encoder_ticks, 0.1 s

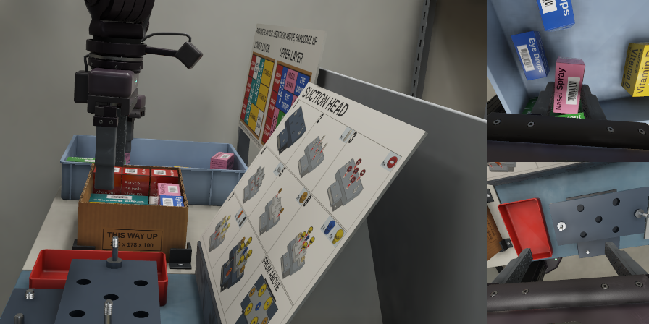R joints 110 73 -118 113 -80 2 129, 408 -347 220, 0 0 -100, 0 -100 0, 110. L joints 87 75 -118 118 -63 -15 28, 347 328 103, 1 0 -100, 98 -19 1, 38. Torso joints 829. Base. Camera 491 -1118 409, 10 97 -22, 99 -8 9
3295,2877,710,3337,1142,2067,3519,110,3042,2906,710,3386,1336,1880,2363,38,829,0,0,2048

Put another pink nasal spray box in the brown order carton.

3295,2876,710,3336,1142,2068,3519,110,3106,2934,741,3433,1245,1922,2386,33,829,0,0,2048
